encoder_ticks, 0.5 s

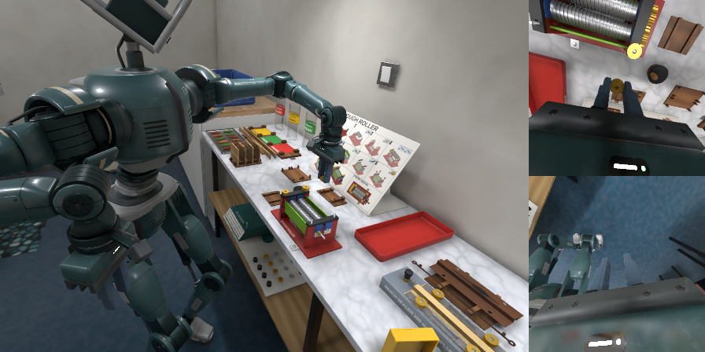R joints 103 96 -102 139 -90 91 28, 270 -346 174, 0 1 -100, 26 -96 -1, 25. L joints 95 56 -101 97 -88 83 90, 479 299 150, 0 0 -100, -77 64 0, 22. Torso joints 408. Base. Camera 623 -551 597, -34 81 -48, 91 41 4
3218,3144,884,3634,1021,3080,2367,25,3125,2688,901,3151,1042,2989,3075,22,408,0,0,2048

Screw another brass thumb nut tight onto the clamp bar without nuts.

3220,3144,887,3634,1025,3084,2367,25,3122,2432,899,2969,1084,2979,3559,0,406,0,0,2048
